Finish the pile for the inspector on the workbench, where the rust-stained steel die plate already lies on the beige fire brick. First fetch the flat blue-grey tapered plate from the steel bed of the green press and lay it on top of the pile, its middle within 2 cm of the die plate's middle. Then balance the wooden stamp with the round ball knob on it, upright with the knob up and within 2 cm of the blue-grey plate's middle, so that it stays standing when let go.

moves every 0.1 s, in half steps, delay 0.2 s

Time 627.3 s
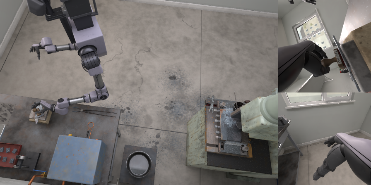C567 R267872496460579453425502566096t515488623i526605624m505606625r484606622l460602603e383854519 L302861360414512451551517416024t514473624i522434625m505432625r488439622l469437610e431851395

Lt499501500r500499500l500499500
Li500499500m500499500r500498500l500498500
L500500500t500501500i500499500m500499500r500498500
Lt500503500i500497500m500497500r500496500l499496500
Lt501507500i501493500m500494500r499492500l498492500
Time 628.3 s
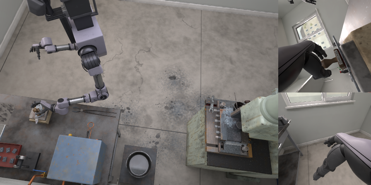C567 R267872496460579453425502566096t515488623i526605624m505606625r484606622l460602603e383854519 L302861360414512451551517416048t514485624i523422625m505421626r487423622l465421610e431851395

hold
L502500502i500499500m500499500r500499500l500499500
L517498509t500503500i500497500m500497500r500497500l499497500
L533494520t500501500i500499500m500499500r500499500l500499500
L552484529t500504500i500496500m500496500r500496500l499497500
L560472536t500501500i500499500m500499500r500499500l500499500
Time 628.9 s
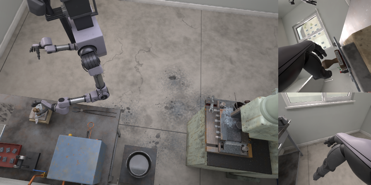C567 R267872496460579453425502566096t515488623i526605624m505606625r484606622l460602603e383854519 L306860362414512451551517416053t515487624i524419625m505419626r486419622l465418610e435851396

L564458538t500504500i500496500m500496500r500496500l499496500
L560448535t501501500i500499500m500499500r500499500l500499500
L550448529t501504500i500496500m500496500r500496500l499497500
L535460522t500507500i501494500m500493500r499493500l499495499
L519478511i501494500
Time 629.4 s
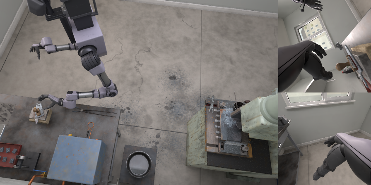C567 R267872496460579453425502566096t515488623i526605624m505606625r484606622l460602603e383854519 L320851371414512451551517416059t515490624i524416625m505416626r486416622l464415610e449849401

L506492504
hold
hold
hold
hold
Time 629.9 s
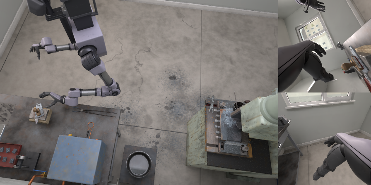C567 R267872496460579453425502566096t515488623i526605624m505606625r484606622l460602603e383854519 L324847373414512451551517416072t515497624i524410625m505409626r485409622l463410609e454847402

hold
hold
hold
hold
hold
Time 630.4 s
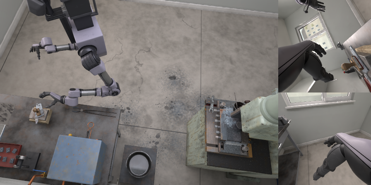C567 R267872496460579453425502566096t515488623i526605624m505606625r484606622l460602603e383854519 L324847373414512451551517416072t515497624i524410625m505409626r485409622l463410609e454848402

done
